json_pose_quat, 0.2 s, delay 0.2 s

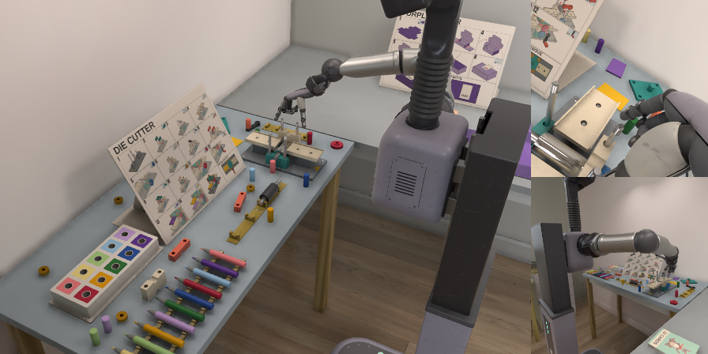R 501 -314 124, 0 39 -92, 100 1 0, 56, tips 13 -8 104, 13 86 105, 5 36 62, -8 34 55. Base. Camera -142 1049 1007, 38 -71 -59, -88 -47 0
{"arm": {"position": [0.501, -0.314, 0.124], "rotation": [0.141, -0.689, -0.697, -0.141], "gripper": 0.056, "thumb": [0.013, -0.008, 0.104], "index": [0.013, 0.086, 0.105], "middle": [0.005, 0.036, 0.062], "ring": [-0.008, 0.034, 0.055]}, "base": [0.000, 0.000, 0.000]}

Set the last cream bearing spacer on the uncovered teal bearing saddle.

{"arm": {"position": [0.480, -0.226, 0.151], "rotation": [0.156, -0.606, -0.770, -0.123], "index": [0.013, 0.087, 0.105]}}
